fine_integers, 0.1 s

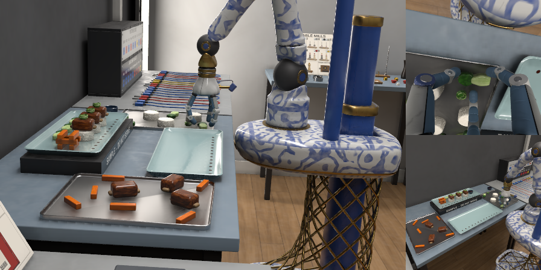R 334 -2 30, 0 1 -100, 35 94 1, 55, tips 0 -36 146, 30 18 147, -30 18 147. Base. Camera 290 1780 450, 3 -97 -26, -100 -4 5
33355,-200,3030,-5580,-30856,-155,5489,0,-3580,14638,3043,1781,14666,-3045,1781,14667,0,0,0

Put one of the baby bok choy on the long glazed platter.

34011,-68,3013,-5619,-30867,-173,5495,0,-3559,14634,3047,1822,14606,-3050,1821,14607,3,13,3
